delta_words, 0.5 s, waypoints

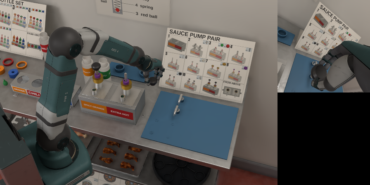R 25 1110 1173, 1 100 0, 69 0 73, 36, tips 15 18 125, 21 70 126, 4 69 125. Base. Camera 1350, -2 71 70, 100 3 0

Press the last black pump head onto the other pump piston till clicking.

R left 105 up 33 away 47 ccw 13 close 16t501506498i500496499m500498499 B500500501
